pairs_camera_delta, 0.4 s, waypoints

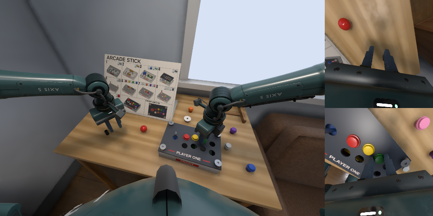R 173 125 507, 0 72 69, 77 -45 46, 27. L -201 81 523, 1 72 69, -78 43 -45, 27. Base. Camera 512, 0 -72 -69

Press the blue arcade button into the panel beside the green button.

R: position x=+6 y=-11 z=-14 rotation rx=-0.2 ry=+0.1 rz=-0.1 | L: position x=+0 y=+0 z=+0 | base forward=+0 left=+0 turn_left=+0.0
